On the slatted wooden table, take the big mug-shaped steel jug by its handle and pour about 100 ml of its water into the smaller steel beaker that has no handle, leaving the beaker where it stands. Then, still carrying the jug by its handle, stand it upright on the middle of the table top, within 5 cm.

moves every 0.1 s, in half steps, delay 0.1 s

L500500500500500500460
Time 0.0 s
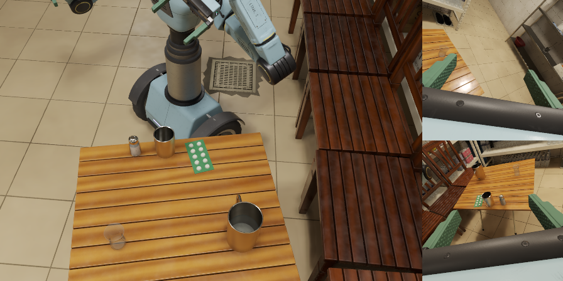C551 R393683543547532418412509454110e368733621 L478656466429533438430461560110e556698482

L502504496500500500460
L507512490500498500460
L513524479500494497460
L521538466502492496500
L531552454502488493500
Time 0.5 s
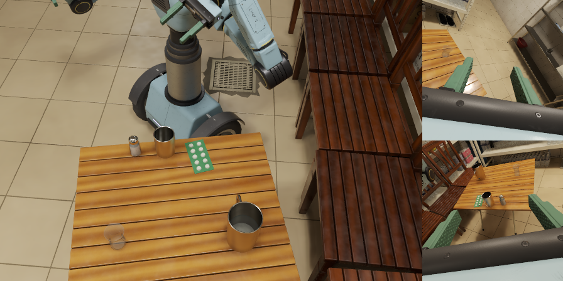C551 R393683543547532418412509454110e368733621 L479658464430534436428462558062e554702481

L539566440502482490500
L544574433502478490500e499570528
L545576432502474487500e511564534
L548576432500472486500e508556534
L548576432503470486500e506552533
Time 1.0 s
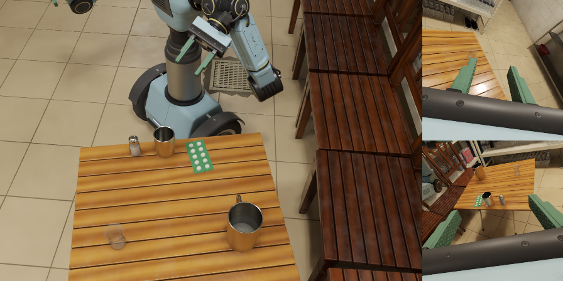C551 R393683543547532418412509454110e368733621 L491678447447541425415468543051e551721486

L551576432503468486500e506546533
L551576432502468484500
L548576432502468484500
L549576433503468483500
L549576433502468484500
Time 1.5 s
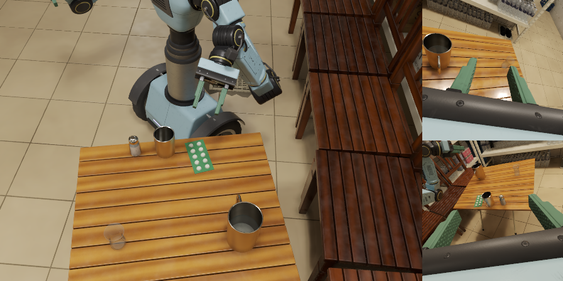C551 R393683543547532418412509454110e368733621 L504698429476548416403480516051e553733495

L549576433502468484500
L548576435503470486500
L548574435502472487500e500510508
L548572435500474489500e497510506
L547572436500476489500e496506501
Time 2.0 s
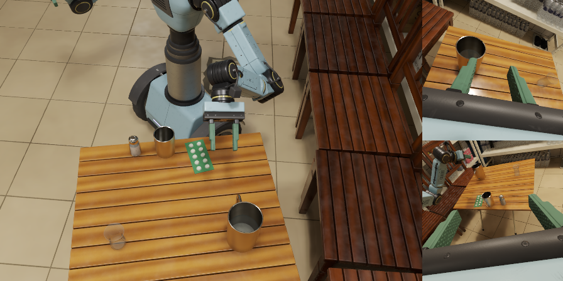C551 R393683543547532418412509454110e368733621 L518719412506552415401492488051e555737499

L542564443500482489500e496502498
L533554454500486492500
L525540465499490496500
L516524476499494499500
L507512487
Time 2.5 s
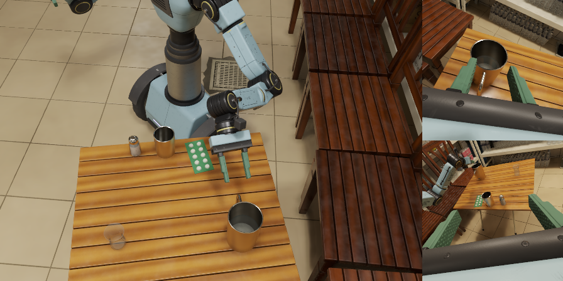C551 R393683543547532418412509454110e368733621 L527734399522551417403500475051e554738499

hold
hold
L500500500500500500479
L501508501503500500500
L503520506504502502500
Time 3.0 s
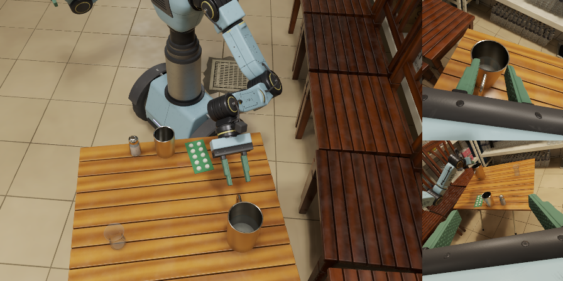C551 R393683543547532418412509454110e368733621 L528735398522551417403500474034e554738499

L503538511507504502500
L504554513513506502500
L507572510520508503500
L510582504521508505500e500512514
L510578493518506505500e494512508
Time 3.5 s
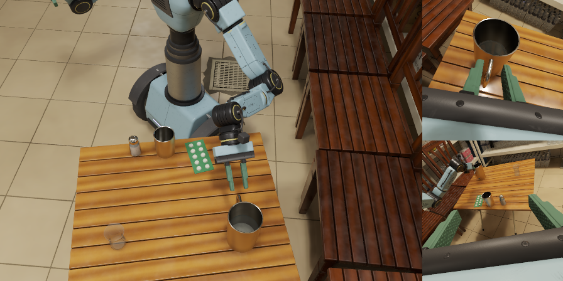C551 R393683543547532418412509454110e368733621 L529748401517561423402501479030e555740503

L507562482511504503500
L506544477
L506530477
L505522479500502500500
L505516482
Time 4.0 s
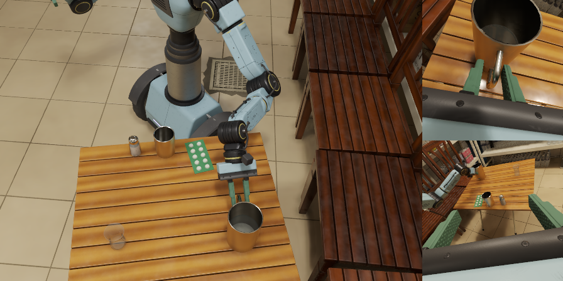C551 R393683543547532418412509454110e368733621 L531762396514567427402500482030e553741502

L503512486
L502508490
hold
hold
L500500500500500500470
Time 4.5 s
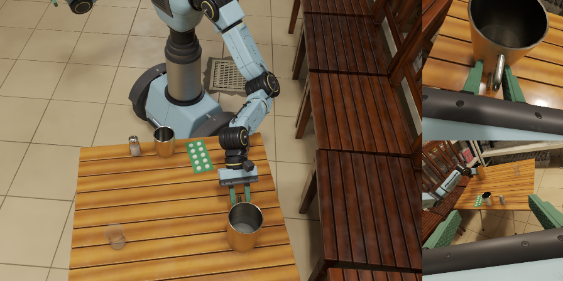C551 R393683543547532418412509454110e368733621 L532764393513567427402500482030e552740501

hold
hold
hold
hold
hold
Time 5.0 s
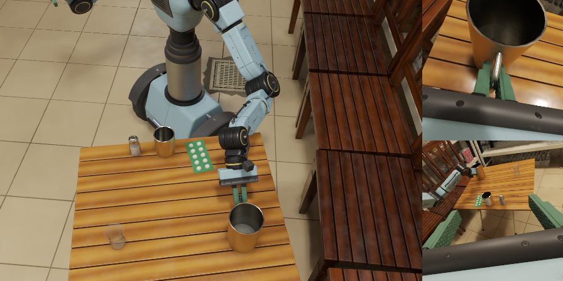C551 R393683543547532418412509454110e368733621 L531764393513567427402500483010e552740501

hold
hold
R500498500 L501498499
R500490500e500490500 L501492499e496494501
R500478500e500478500 L501480499e496482501
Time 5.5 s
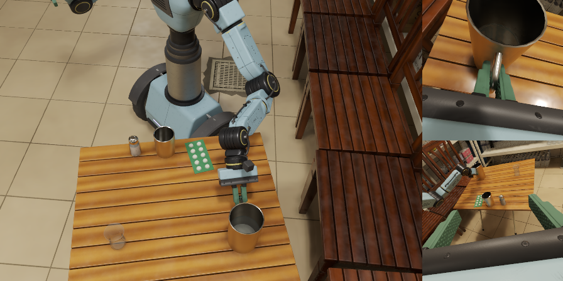C551 R393682543547532418412509454110e368733621 L532764393513567427402500483010e552740501

R500468500e501468501 L500464500e497468500
R500460503e500460500 L499448499e501460501
R500450503e497452497 L497442500e503456500
R500446500e496450496 L500440500e503456500
R500454500e499454499 L501444501494500500500e503458503
